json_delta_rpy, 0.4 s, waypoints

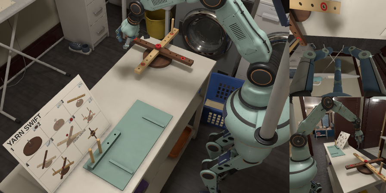R 634 -91 236, 34 -4 -94, 59 79 18, 32, tips 0 -24 146, 21 12 146, -21 12 146. Base. Camera 160 992 1182, 21 -62 -76, -95 -32 0

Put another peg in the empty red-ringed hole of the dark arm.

{"arm": {"position": {"x": -22.7, "y": 147.4, "z": -10.9}, "rotation": {"roll": -1.1, "pitch": 0.2, "yaw": 14.9}, "grip": 0.23, "index": {"index_x": -0.1, "index_y": -0.2, "index_z": 0.0}, "middle": {"middle_x": -0.1, "middle_y": 0.0, "middle_z": 0.0}}}
